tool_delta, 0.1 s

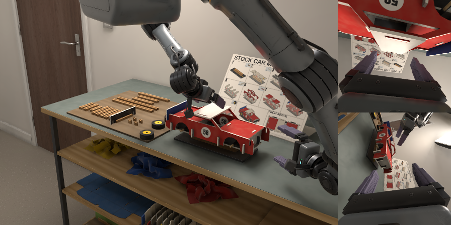R 340 480 965, -40 0 91, 0 -100 0, 94. L 149 437 1226, 50 56 66, -79 0 61, 94. Base. Camera 610, 0 37 93, 100 0 0

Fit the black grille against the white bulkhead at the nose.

R500500501 L496546495495513495460 B500500500
